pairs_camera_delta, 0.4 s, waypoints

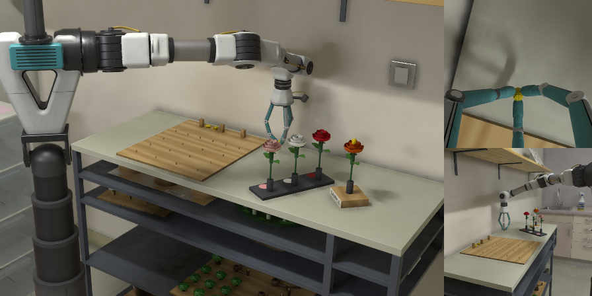R 212 -26 2324, -1 92 39, -70 27 -67, 10, tips 0 -11 199, 9 5 199, -10 6 199. Base. Camera 927, 1 -92 -39

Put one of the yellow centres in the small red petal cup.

position x=+50 y=-60 z=-143 rotation rx=-0.1 ry=-0.1 rz=+0.1 grip=-10 thumb thumb_x=+0 thumb_y=+8 thumb_z=-2 index index_x=-11 index_y=-7 index_z=-4 middle middle_x=+10 middle_y=-7 middle_z=-4 | base forward=+0 left=+0 turn_left=+0.0
